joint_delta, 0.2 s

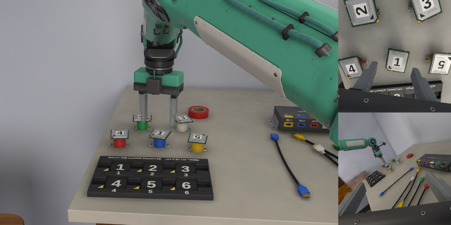R joints 26 18 -6 115 -97 67 -16, 592 -103 223, 38 92 -7, 87 -38 -32, 110. L joints -66 138 23 53 -42 66 -21, 693 591 75, -1 0 -100, -17 -99 0, 62. Torso joints 555. Camera -196 466 455, 92 10 -38, 12 -99 3

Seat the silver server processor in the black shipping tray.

R499500500500501500498500 L502511472500526485491500
